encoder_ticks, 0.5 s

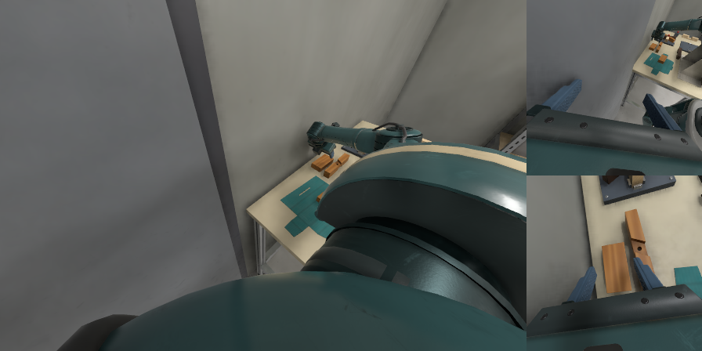R joints 42 70 -60 58 -136 62 90, 406 -739 91, 2 -62 -79, -100 -4 0, 67. L joints -1 51 39 136 -70 85 -27, 331 250 400, 44 -77 -47, -89 -44 -12, 110. Torso joints 472. Base. Head -42 44. Camera 91 -55 604, 54 -48 -70, -67 -74 0
2526,2848,1367,2706,504,2759,3067,67,2040,2630,2492,3595,1254,3009,1737,110,472,0,0,2048,1572,2549

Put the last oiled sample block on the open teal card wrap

2530,2775,1364,2567,501,2688,3021,67,2041,2631,2490,3594,1254,3009,1737,110,472,0,0,2048,1572,2549
